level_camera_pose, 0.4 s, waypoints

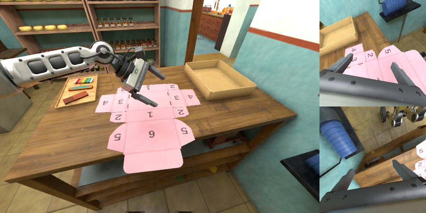R 442 164 218, 0 100 0, -100 0 0, 110. L -6 260 369, 76 64 7, -25 40 -88, 110. Base. Head 0 43. Camera 426, 0 68 73, 100 0 0
R611541305500600500400500500110 L498565342576564507475540412110 B500500500 E500500

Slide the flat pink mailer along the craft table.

L476581345543589513437540433110 E499500
